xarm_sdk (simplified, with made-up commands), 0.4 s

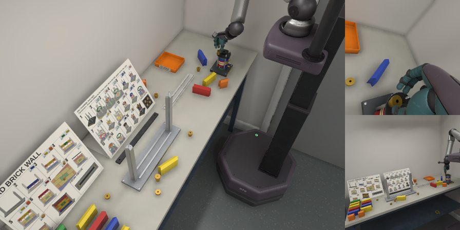R 433 -78 165, 0 -1 -100, 75 -66 1, 30, tips 15 25 125, 24 69 125, 6 69 125, -10 40 66, -21 39 60. Base. Camera -60 1315 1258, 33 -56 -76, -86 -51 0
arm.set_servo_cartesian([433.1, -77.9, 164.9, 179.6, 0.1, 48.8])
arm.set_gripper_position(263)
arm.move_thumb(14.7, 24.6, 124.7)
arm.move_index(23.8, 69.3, 125.3)
arm.move_middle(6.1, 69.4, 125.3)
arm.move_ring(-9.9, 40.1, 65.7)
arm.move_little(-21.4, 39.2, 59.7)
base.move(0.0, 0.0, 0.0)

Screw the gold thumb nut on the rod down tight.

arm.set_servo_cartesian([428.3, -77.0, 163.9, 180.1, 0.0, 104.6])
arm.move_thumb(14.8, 24.6, 124.7)
arm.move_index(23.6, 69.6, 125.3)
arm.move_middle(6.1, 69.5, 125.3)
arm.move_ring(-9.9, 40.2, 65.8)
arm.move_little(-21.1, 39.2, 59.5)
base.move(0.1, 0.0, 0.0)
